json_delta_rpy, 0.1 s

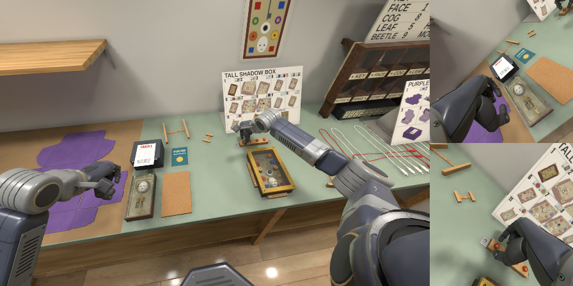R 637 -243 40, 0 0 -100, 100 10 0, 11, tips 15 29 125, 15 65 126, 6 44 75, -10 40 66, -21 39 59. L 408 250 143, 0 0 -100, -99 15 0, 9, tips 18 -30 107, 18 -64 108, 7 -44 74, -10 -40 66, -22 -39 59. Base. Camera 112 -13 619, 67 -11 -74, -17 -99 0

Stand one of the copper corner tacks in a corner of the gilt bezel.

{"right": {"position": {"x": 0.1, "y": -0.2, "z": -2.3}}}
